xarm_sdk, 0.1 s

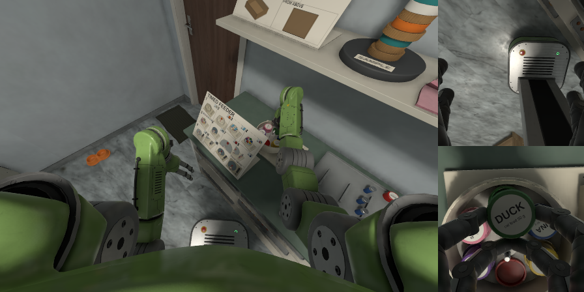R 675 -324 120, 17 -19 -97, -71 -70 1, 43, tips 18 -29 146, 18 30 147, -18 5 143, -18 -5 144. L 326 212 180, 0 0 -100, 0 -100 0, 126, tips 18 74 147, 18 -74 147, -18 -74 147, -18 74 147. Base. Camera 103 4 785, 53 3 -85, 6 -100 0
right.set_servo_cartesian([674.8, -324.2, 120.3, 179.3, -14.6, -45.0])
right.set_gripper_position(290)
right.move_thumb(18.1, -28.9, 146.4)
right.move_index(18.4, 30.1, 146.6)
right.move_middle(-18.4, 5.1, 143.4)
right.move_ring(-18.4, -4.9, 143.6)
left.set_servo_cartesian([325.8, 211.8, 179.7, -179.9, 0.1, 0.0])
left.set_gripper_position(850)
left.move_thumb(18.4, 74.0, 146.6)
left.move_index(18.4, -74.1, 146.5)
left.move_middle(-18.4, -74.1, 146.5)
left.move_ring(-18.4, 74.1, 146.5)
base.move(0.0, 0.0, 0.0)

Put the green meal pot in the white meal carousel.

right.set_servo_cartesian([684.1, -321.9, 109.3, 180.1, -15.2, -43.7])
right.set_gripper_position(191)
right.move_thumb(18.0, -4.9, 138.4)
right.move_index(20.4, -4.9, 132.6)
right.move_middle(-18.4, -17.4, 129.3)
right.move_ring(-18.4, 19.0, 129.5)
left.set_servo_cartesian([325.4, 211.7, 179.8, -179.9, 0.1, 0.0])
base.move(0.1, 0.1, 0.0)
